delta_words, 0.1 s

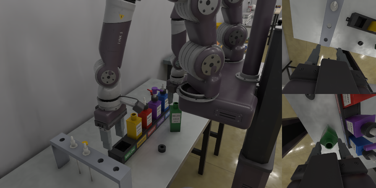R 161 526 893, 0 100 0, -73 0 69, 56. L -97 419 503, 0 100 0, 49 0 87, 56. Base. Camera 688, -1 46 89, 100 3 0

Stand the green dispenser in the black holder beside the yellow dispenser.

R right 1 down 7 tipaway 0 L right 0 B500500500
